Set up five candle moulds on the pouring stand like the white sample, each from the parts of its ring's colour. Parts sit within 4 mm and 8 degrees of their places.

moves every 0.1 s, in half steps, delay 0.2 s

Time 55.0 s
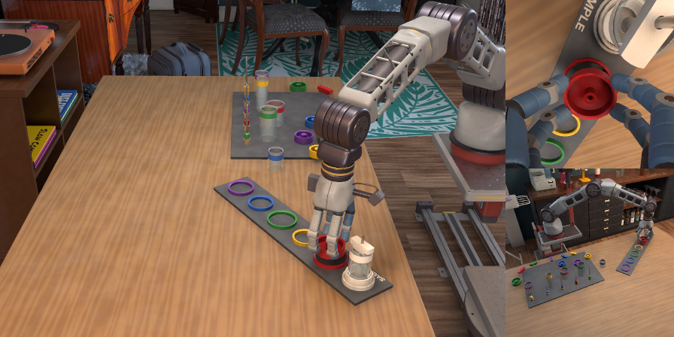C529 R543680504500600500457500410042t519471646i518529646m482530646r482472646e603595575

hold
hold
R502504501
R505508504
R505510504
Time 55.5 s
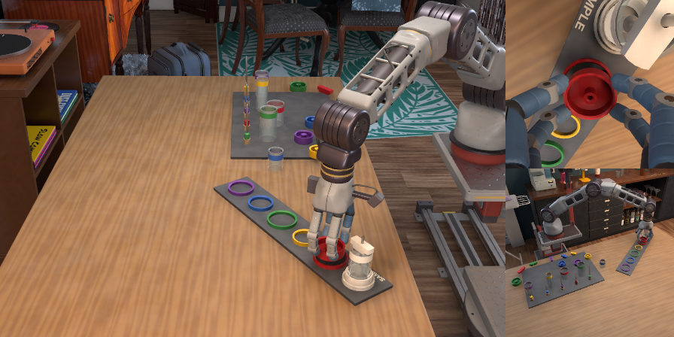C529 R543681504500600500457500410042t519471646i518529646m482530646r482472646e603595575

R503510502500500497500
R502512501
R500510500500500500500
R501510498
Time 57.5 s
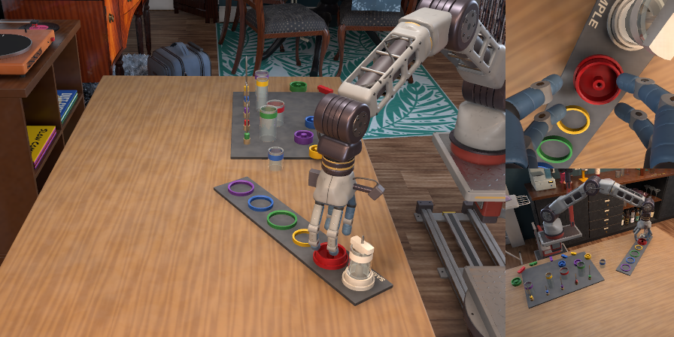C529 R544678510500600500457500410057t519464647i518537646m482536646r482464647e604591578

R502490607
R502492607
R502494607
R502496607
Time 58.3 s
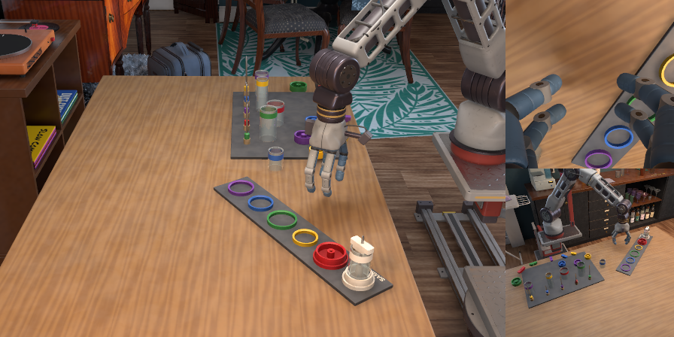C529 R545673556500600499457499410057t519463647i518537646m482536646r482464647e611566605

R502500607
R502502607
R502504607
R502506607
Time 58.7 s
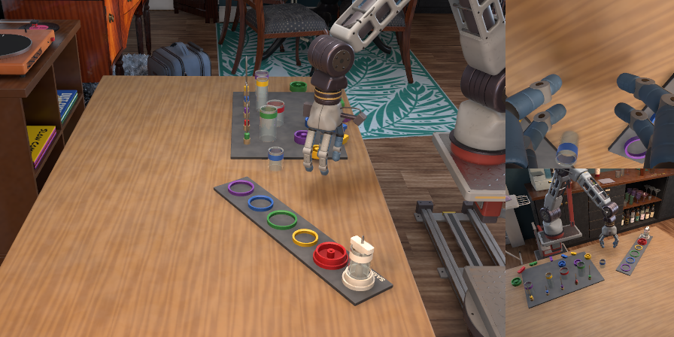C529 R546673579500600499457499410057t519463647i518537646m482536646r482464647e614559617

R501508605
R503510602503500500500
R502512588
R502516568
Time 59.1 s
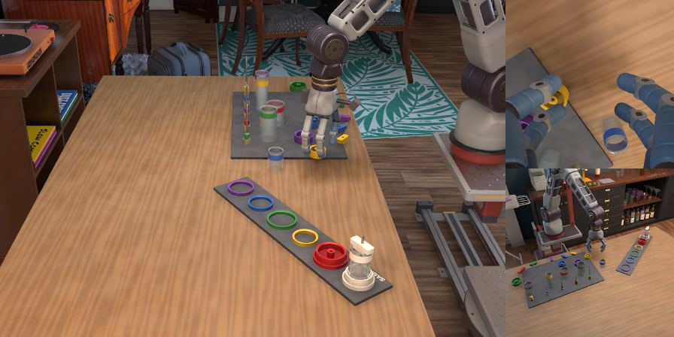C529 R546675605500600499457499410057t519463647i518537646m482536646r482464647e618555629

R500520538
R500520513
R500514500
hold
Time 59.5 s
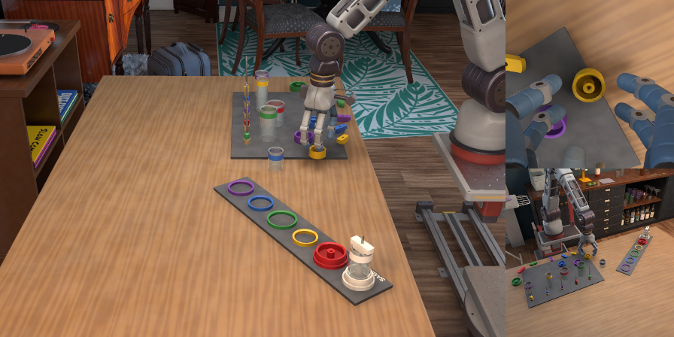C529 R547679614500600500457500410057t519463647i518537646m482536646r482464647e616555633

hold
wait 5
R500502500t499504500i500497500m500497500r500503500
R500506500t499505500i500495500m500495500r500505500
R500510500t500505500i500495500r500505500
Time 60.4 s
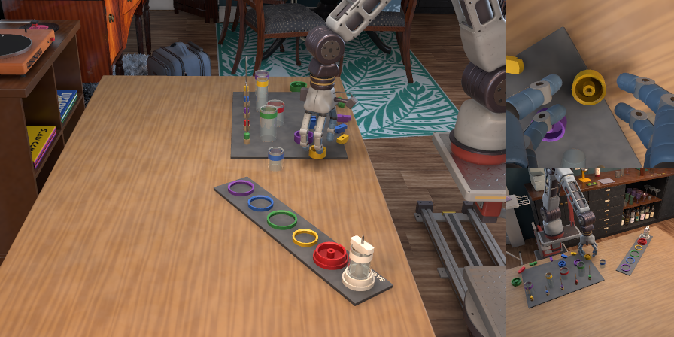C529 R547680614500600500457500410057t519463647i518537646m482536646r482464647e616555632

R500512500t500505500i500495500m500495500r500505500
R500510500t500505500i500495500m500495500r500505500
R500510500t500505500i500495500m500495500r500505500
R500510500t500505500i500495500m500495500r500505500
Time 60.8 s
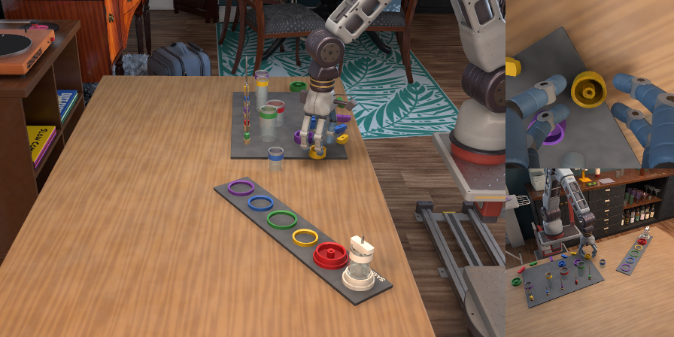C529 R547682614500600500457500410047t518469647i518532647m482532646r482469647e615555632

R500510500t500505500i500495500m500495500r500505500
R500508500t500505500i500495500m500495500r500505500
Rt500505500i500495500m500495500r500505500
Rt500505500i500495500m500495500r500505500
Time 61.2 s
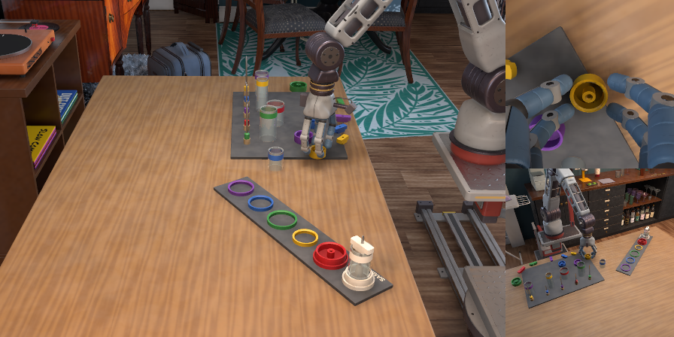C529 R547684614500600500457500410033t518476647i518525646m482525646r482475647e613556632

Rt500505500i500495500m500495500r500505500
Rt500501500i500499500m500499500r500501500
R500492500t500505498i500493498m500493498r500507498
R500480497t500509496i500487495m500486495r500513495
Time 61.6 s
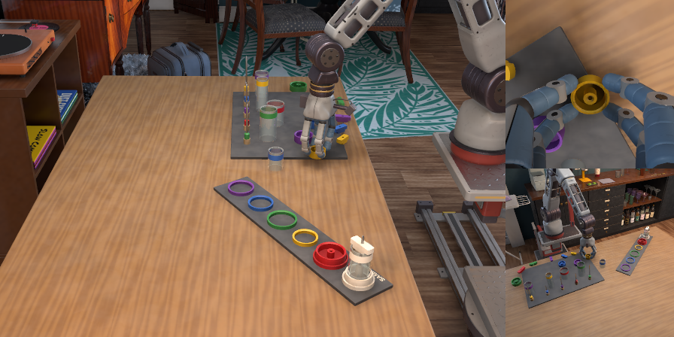C529 R547684614500600500457500410025t518480647i518521647m482522647r482479647e613556632

R497472478t500512495i500483493m500482493r500518493
R491472444499502502500i500484494
R488478419r500516494
R485486404500504500500
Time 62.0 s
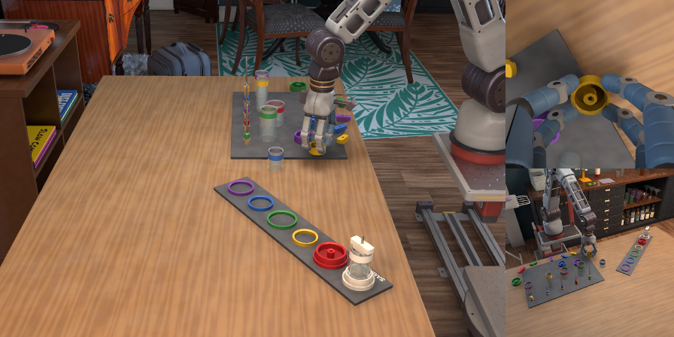C529 R546680611500600500457500410021t519482646i518519646m482520646r482480646e615555632

R484490398500504500500
R485492396500504500500
R487492398499504502500
R484494398499506502500
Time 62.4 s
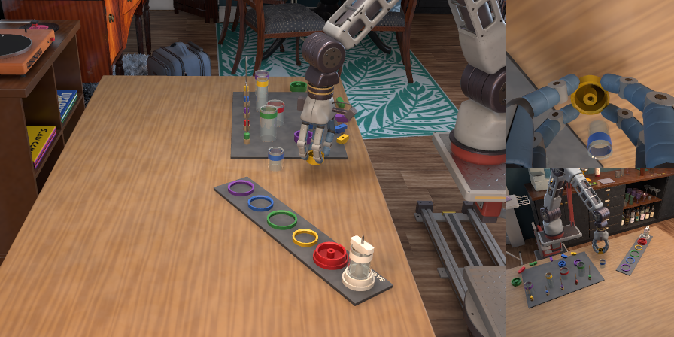C529 R543677590500600500454500411021t519482646i518519646m482520646r482480646e613558623

R484494398
R484496398498504499500
R486496399498506499500
R484498398499506502500
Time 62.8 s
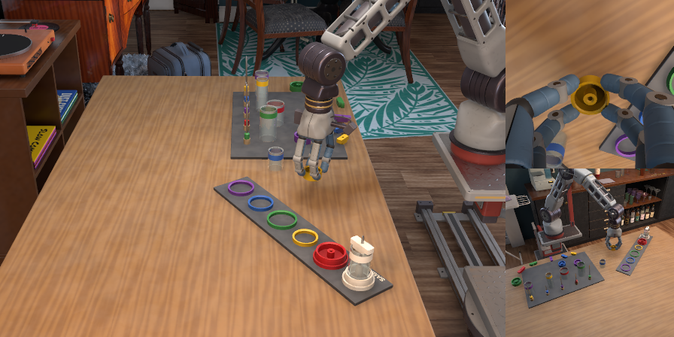C529 R539675565500600500451500413021t519482646i518519646m482520646r482480646e608565610

R485498396499504502500
R485500396499504502500
R486502399499504502500
R484504401500504500500
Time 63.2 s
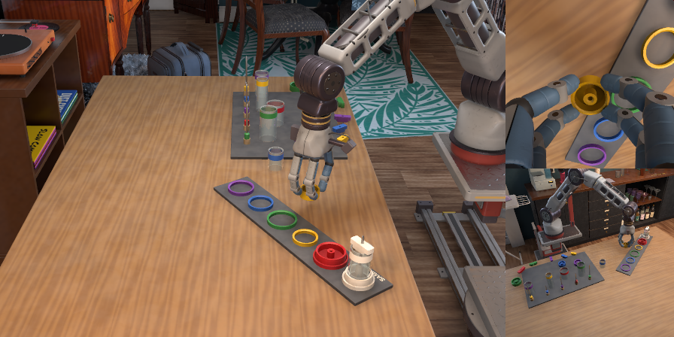C529 R536675545499600500448500415021t519482646i518519646m482520646r482480646e605572600

R486510412
R489520433497502500500
R492522458
R496524482
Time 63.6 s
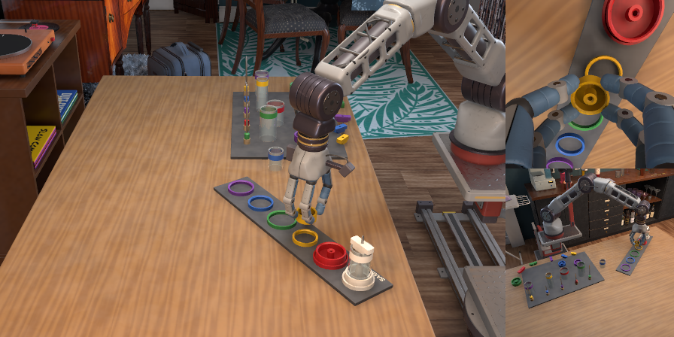C529 R533677525500600501446500416021t519482646i518519646m482520646r482480646e600584588

R501516496
R500508500
hold
hold
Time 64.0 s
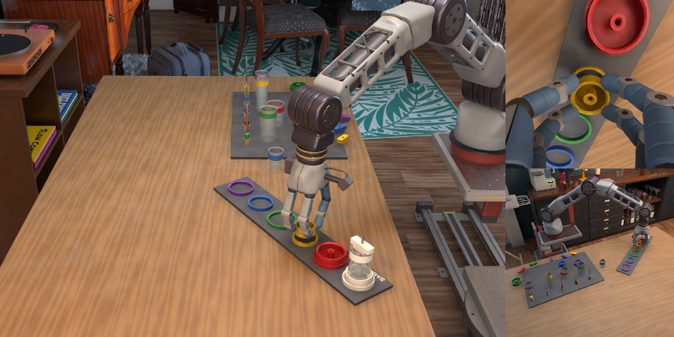C529 R532681521499600500445499416021t519482646i518519646m482520646r482480646e598590584

hold
R502502501
R502506501
R502508501
R502510501502500501500
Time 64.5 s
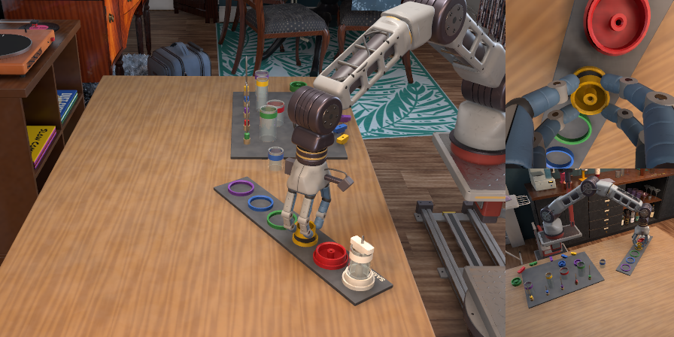C529 R533681521499600500445499416021t519482646i518519646m482520646r482480646e598589584

R503510500
R501510498
R500510500
R499510502
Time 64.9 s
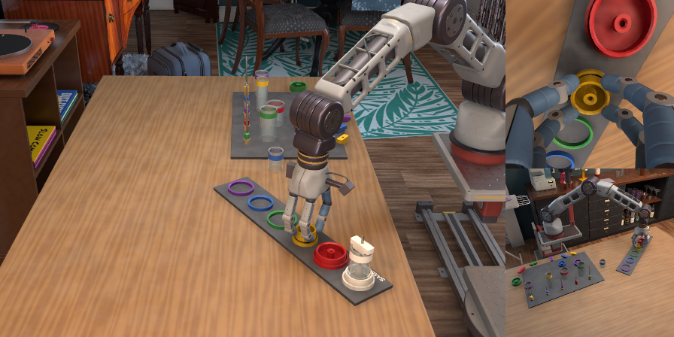C529 R533683521499600500445499416021t519482646i518519646m482520646r482480646e598590584

R499508502
hold
hold
R500502500t500505499i500492498m500492498r500508498
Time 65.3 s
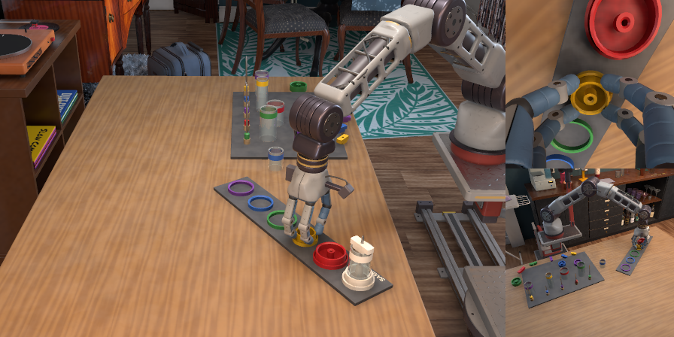C529 R533685521499600500445499416021t519483646i518519646m482520646r482480646e598590583

R500500500t500499500i500499500m500499500r500501500
Ri500501500m500501500r500499500
R500498500
Rt500500499i500501500m500500499r500499500
R500494500t500499500m500501500
R500482500t500495500i500505500m500505500r500495500
R501466506t500489500i500510500m500510500r500490500
R501458534t500487500i500513500m500512500r500488500
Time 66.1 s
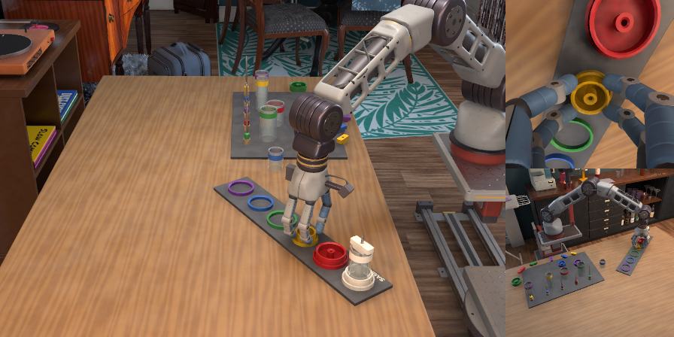C529 R533684521499600500445499416026t519480646i518522646m482522646r482478646e598590584

R502456565t500487500i500512500m500512500r500488500
R503462589501502498500t500489501i500511500m500511500r500489500
R504472601501502498500t500490501i500511500m500510500r500490500
R505480606i500507500r500493500
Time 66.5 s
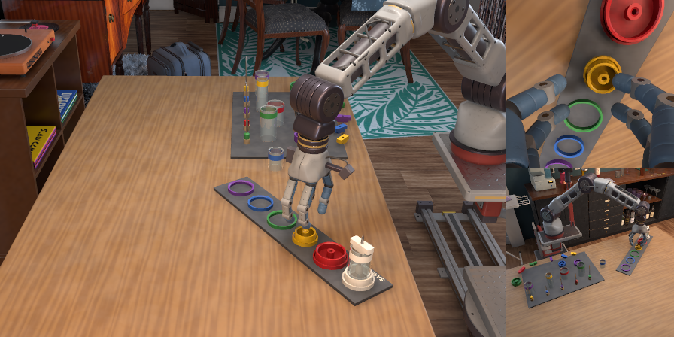C529 R533676529498600500445499416051t519467646i518534646m482534646r482467647e601583589

R505482606500502500500
R504486605m500501500
R504486605
R504488608501502498500
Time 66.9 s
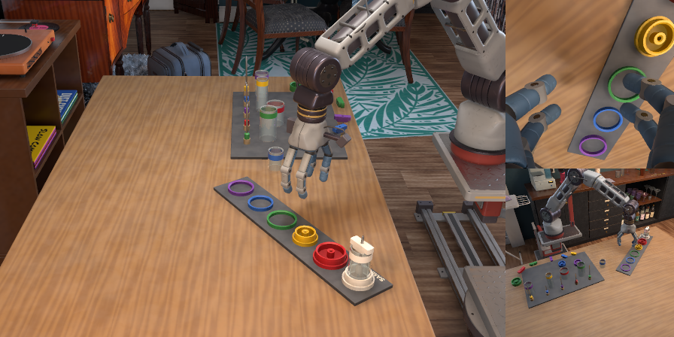C529 R534671551499600500444499417070t519457647i518543646m482543646r482457647e605570603

R504490608
R505492606
R505492606502502501500
R505492606503504500500
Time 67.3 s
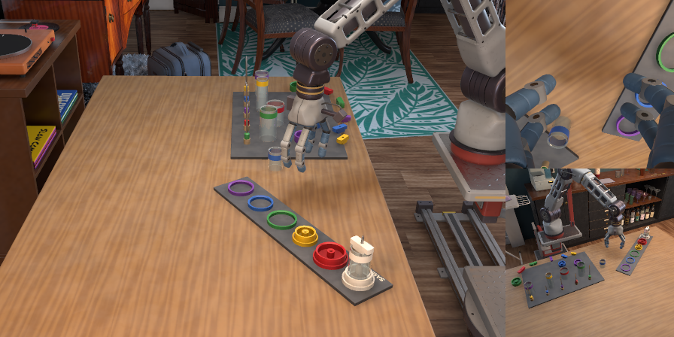C529 R535668577499600500443499418070t519457647i518543646m482543646r482457647e611561618

R502492607
R502494607501502498500
R505494606500502500500
R505494606500502500500
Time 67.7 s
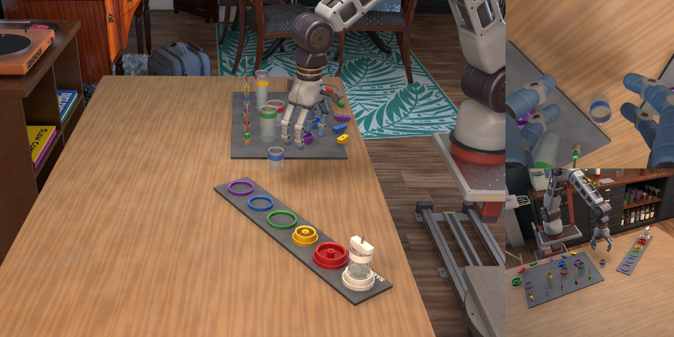C529 R536666597499600500442500419070t519457647i518543646m482543646r482457647e614557626

R504494608
R504498608503504500500
R505496606
R504498605501502498500
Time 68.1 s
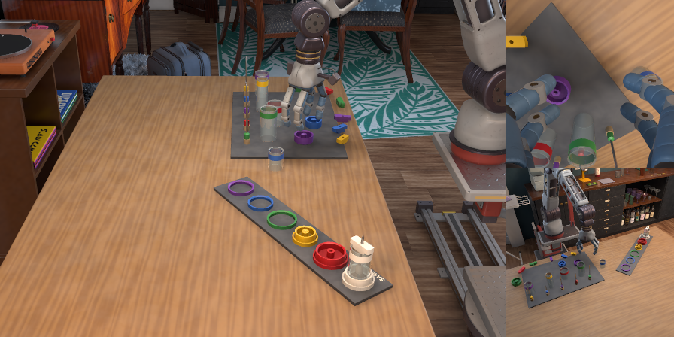C529 R537665621499600499441499419070t519457647i518543646m482543646r482457647e618554636

R505498606501502498500
R504498608
R504498608502502501500
R502502607500504500500
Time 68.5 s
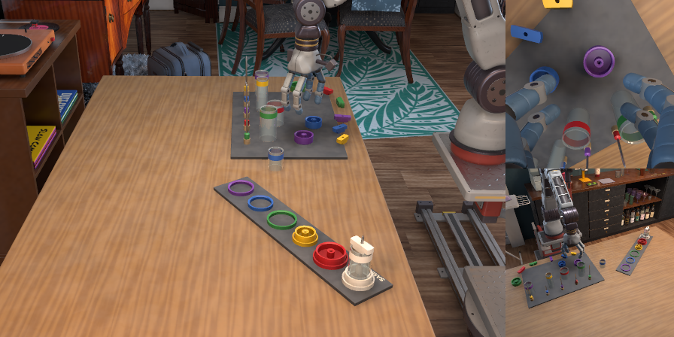C529 R538665644500600500439500421070t519457647i518543646m482543646r482457647e619553644

R505502606
R505502606503502500500
R505502606503502500500
R502506607
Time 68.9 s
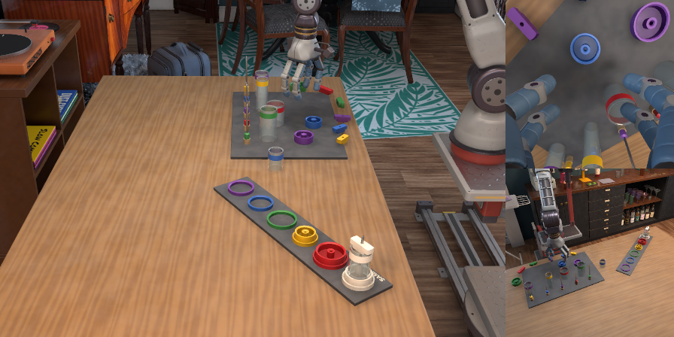C529 R539665670500600499437499422070t519457647i518543646m482543646r482457647e619553655

R504506608500502500500
R505508606
R505510606503502500500
R504514605503502500500
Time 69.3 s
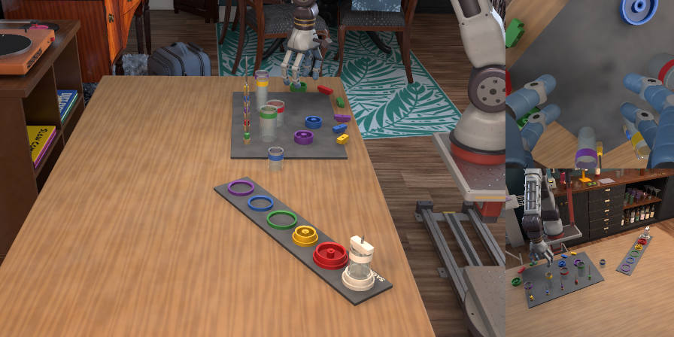C529 R540666694500600499436499423070t519457647i518543646m482543646r482457647e616556664

R502518604
R503526602500502500500
R504534595
R502544571
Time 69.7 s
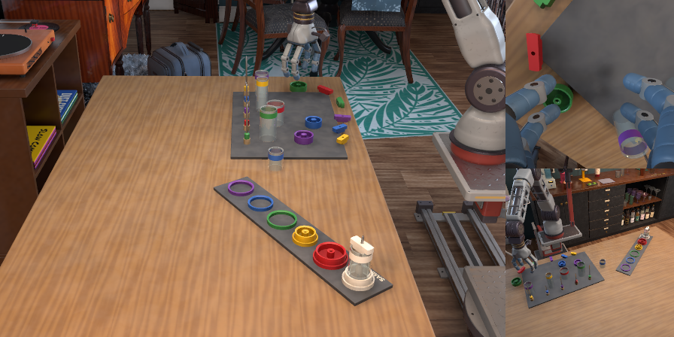C529 R541669717500600500436500423070t519457647i518543646m482543646r482457647e612562676

R501550544
R501542521
R501528508
R500512500
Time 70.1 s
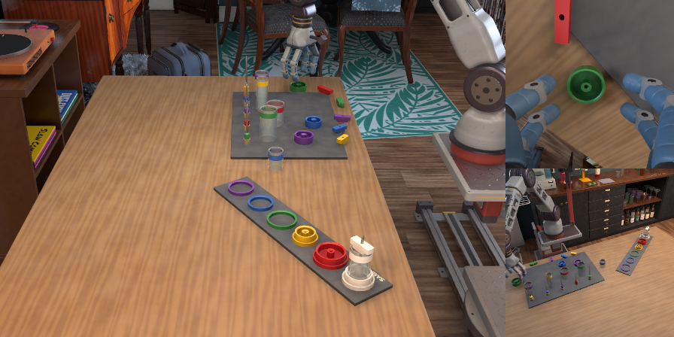C529 R541678730500600499435499424070t519457647i518543646m482543646r482457647e608567683

R500504497
hold
hold
R500500500t500502500i500498500m500498500r500502500
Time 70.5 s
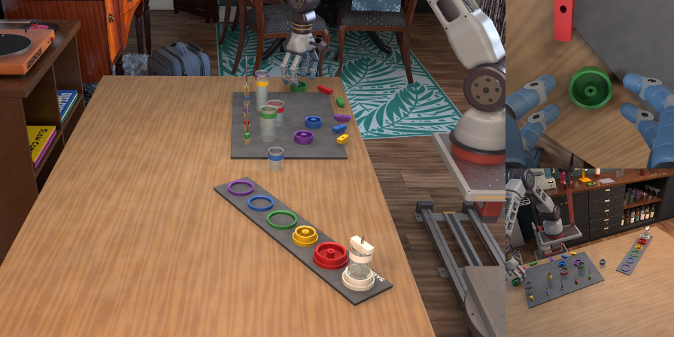C529 R541681731500600500435500424070t519457647i518543646m482543646r482457647e607568684

R500504500t500505500i500495500m500495500r500505500
R499510502m500495500
R497512500500502500500t500505500i500495500m500495500r500505500
R497512500t500505500i500495500m500495500r500505500
R500510500t500505500i500495500m500495500r500505500
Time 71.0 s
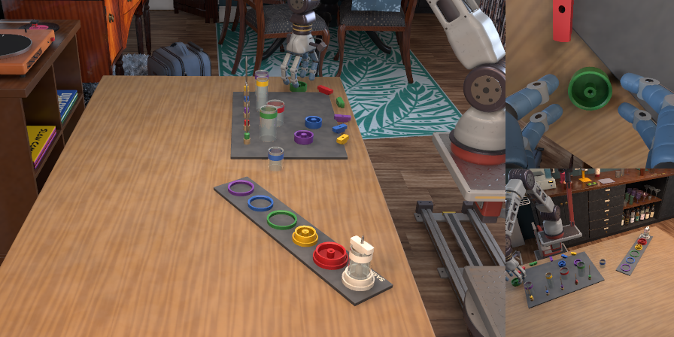C529 R541683731500600500435500424062t519461647i518539646m482539646r482461647e606569684

R500512500t500505500i500495500m500495500r500505500
R500512500t500506500i500495500m500495500r500505500
R500510500t500506500i500495500m500495500r500505500
R500506500t500506500i500495500m500495500r500505500
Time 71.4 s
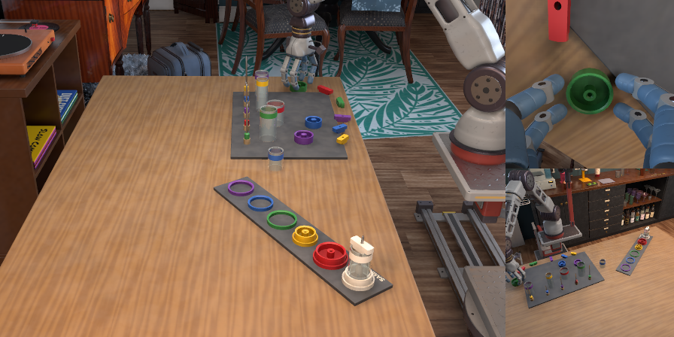C529 R541685731500600500434500424052t519466647i518535646m482534646r482466647e606569685

Rt500506500i500495500m500495500r500505500
Rt500506500i500495500m500495500r500505500
Rt500500499i500495500m500501500r500501500
R500496500t500504498i500495499m500495499r500505499
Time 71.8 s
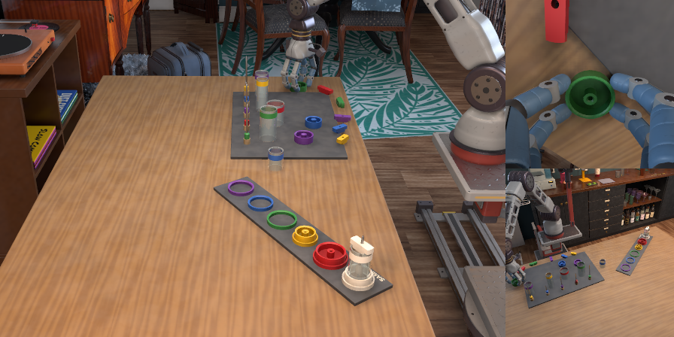C529 R541686731500600500434500424040t519473647i518529646m482530647r482471647e605570685

R500484500t500509497i500489497m500488497r500511497
R500466497t500514496i500484495m500481495r500518495
R497442478i500484495r500517495
R495426455
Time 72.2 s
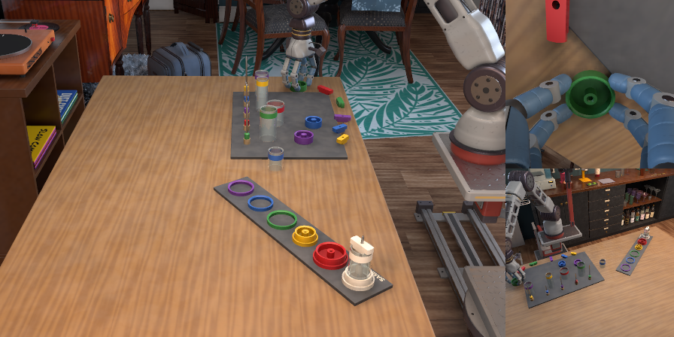C529 R541684731500600500434500424036t519475646i518527646m482529646r482473646e606569684

R493432431
R491448411
R490460400
R490470397
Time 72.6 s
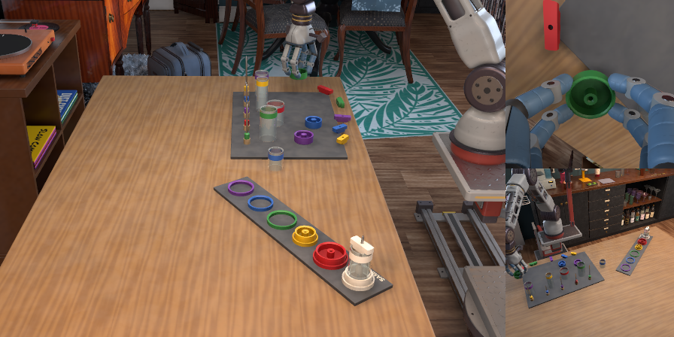C529 R540671722500600500435500424035t519476646i518527646m482528646r482474646e611563677

R491478396
R489480394
R489484394
R488488393
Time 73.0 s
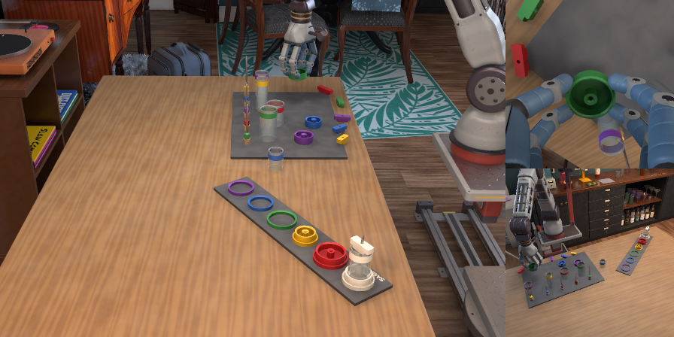C529 R538664699500600500434500424035t519476646i518527646m482528646r482474646e615557665

R489488392
R489490392
R489492394
R488494393
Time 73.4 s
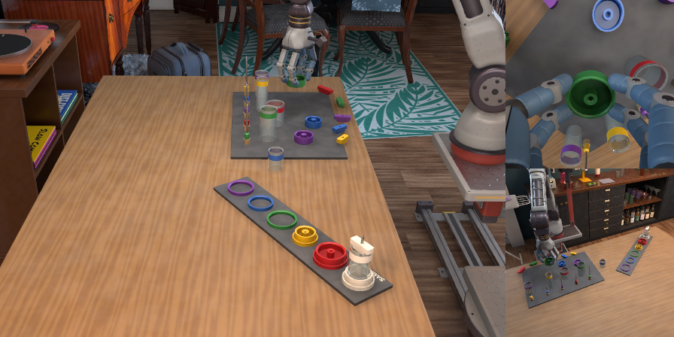C529 R535661676500600501434500424035t519476646i518527646m482528646r482474646e617554655

R489494392
R489496392
R489498394
R488500393
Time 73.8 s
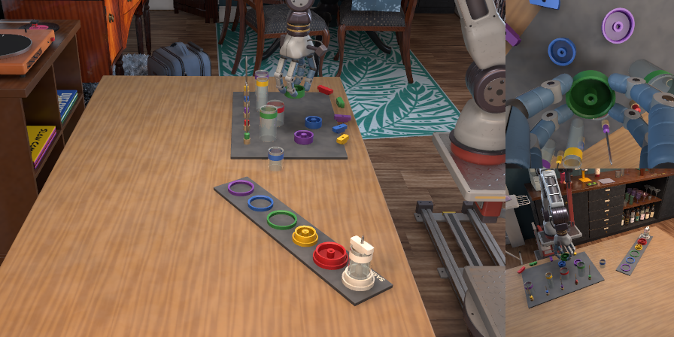C529 R533660652500600501435501424035t519476646i518527646m482528646r482474646e617554647

R489500392
R489500392
R488502393
R488502393
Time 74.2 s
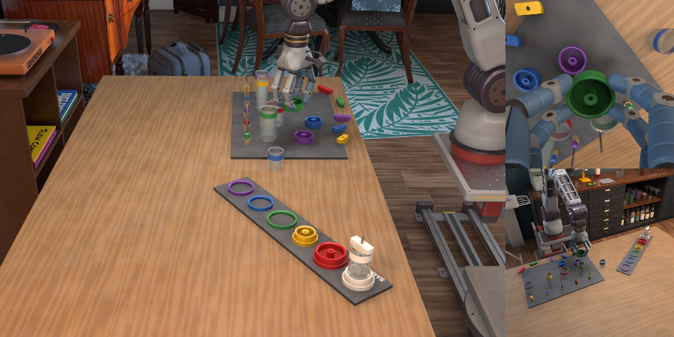C529 R530659626500600501434501424035t519476646i518527646m482528646r482474646e614555637

R491504393
R491506393
R488506393
R488506393
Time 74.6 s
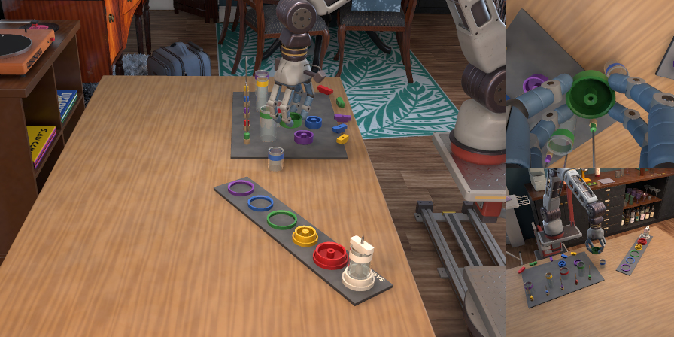C529 R528660606500600501435501424035t519476646i518527646m482528646r482474646e611558630

R489510392
R489512392
R489514394
R489516394499500502500
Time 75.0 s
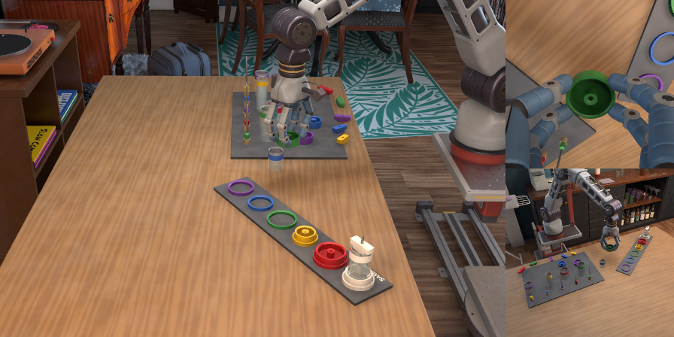C529 R526662582500600501435501424035t519476646i518527646m482528646r482474646e606564619

R489520394
R488524396
R488532399
R489542407
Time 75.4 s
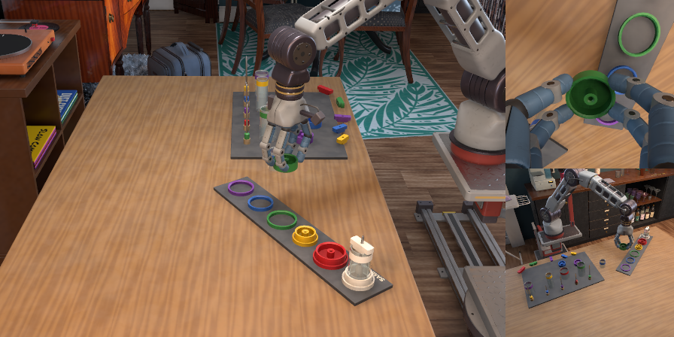C529 R523666556500600501435501424035t519476646i518527646m482528646r482474646e598576603

R494552434
R495556461
R498544483
R498530496
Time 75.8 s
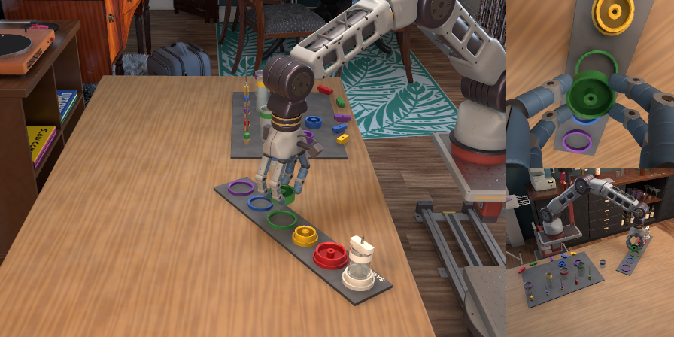C529 R521676539500600501435501424035t519476646i518527646m482528646r482474646e593587593

R500512500
hold
hold
hold
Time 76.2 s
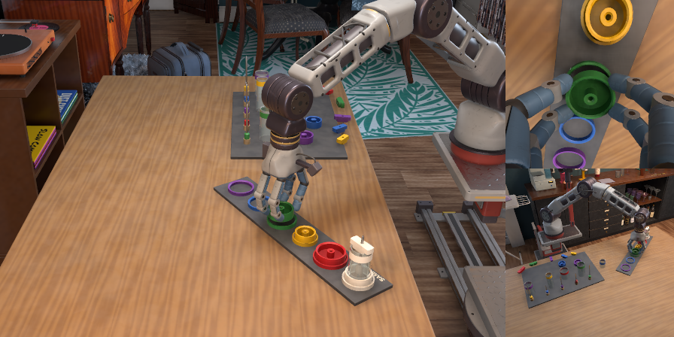C529 R521681538500600501435500424035t519476646i518527646m482528646r482474646e593589592

hold
R502504501499500502500
R503508502
R503508500500500503500
R503508500
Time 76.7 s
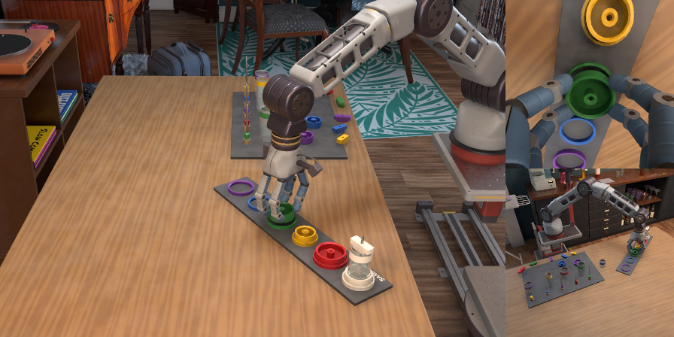C529 R521682538499600500435500424035t519476646i518527646m482528646r482474646e593588592

R502508501
R500510500
R500510500
R500510500
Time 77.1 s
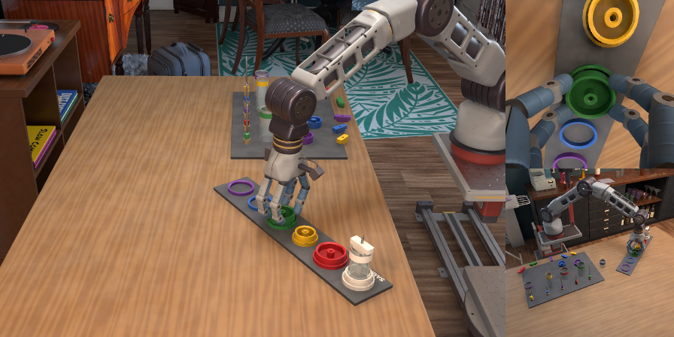C529 R522684538498600500435499424035t519476646i518527646m482528646r482474646e593588592

R500504500
hold
R500504500
hold
Rt499509498i500488497m500487497r500512497
Rt500503499i500496499m500496499r500504499
R500502500t500499500i500501500m500501500r500499500
R500500500
Rt500499500r500499500
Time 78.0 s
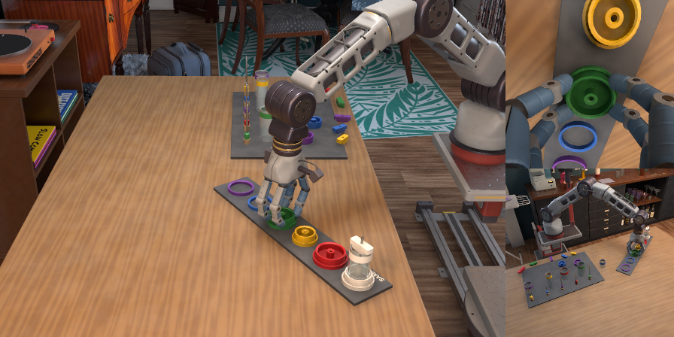C529 R522685538498600500435499424036t519476646i518528646m482529646r482473646e593588592

R500498500t500499500i500501500m500501500r500499500
R500494500t500497500i500503500m500502500r500497500
R502480501t500491500i500507500m500507500r500493500
R503466510t499487500i500510500m500510500r500489500
R507460539t499490500i500508500m500508500r500492500
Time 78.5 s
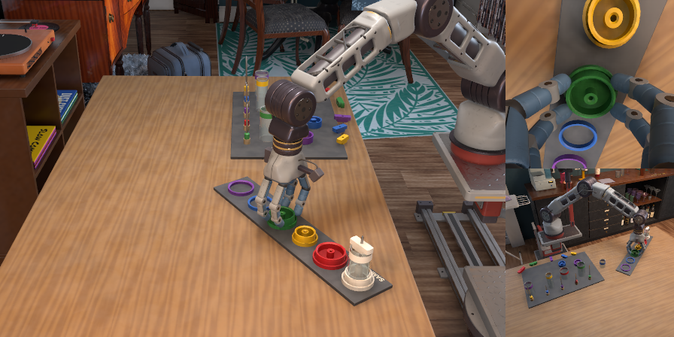C529 R522684538498600500435499424042t519472646i518531646m482531647r482470646e593588592

R515464571t499495500i500504500m500504500
R521470593m500501500
R523480603m500499500
R522486607
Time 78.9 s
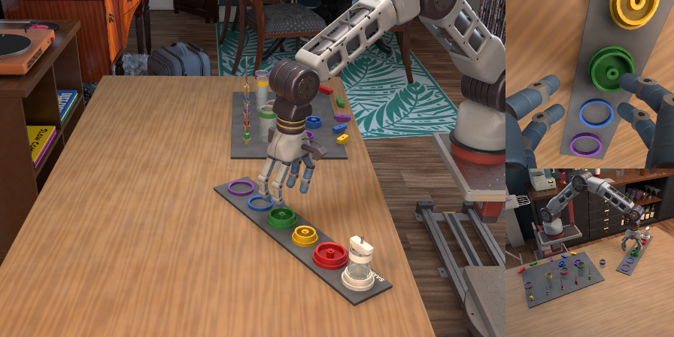C529 R524676548498600500435499424062t518461646i518539646m482540647r482462646e597580598

R522488607
R522492607501500498500
R522492607
R522494607
